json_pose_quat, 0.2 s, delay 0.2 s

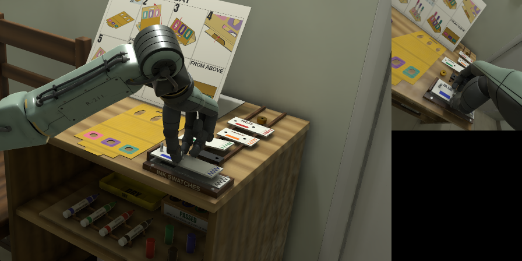R 525 -236 51, -1 -1 -100, 98 21 -1, 25, tips 19 35 148, 30 77 149, 9 81 150, -14 51 68. Camera -122 -898 537, 65 63 -43, 73 -68 9
{"arm": {"position": [0.525, -0.236, 0.051], "rotation": [0.002, 0.628, 0.778, -0.006], "gripper": 0.025, "thumb": [0.019, 0.035, 0.148], "index": [0.030, 0.077, 0.149], "middle": [0.009, 0.081, 0.150], "ring": [-0.014, 0.051, 0.068]}}

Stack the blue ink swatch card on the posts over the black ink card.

{"arm": {"position": [0.525, -0.236, 0.040], "rotation": [0.002, 0.628, 0.778, -0.007], "gripper": 0.010, "thumb": [0.020, 0.042, 0.147], "index": [0.030, 0.076, 0.149], "middle": [0.008, 0.076, 0.148]}}
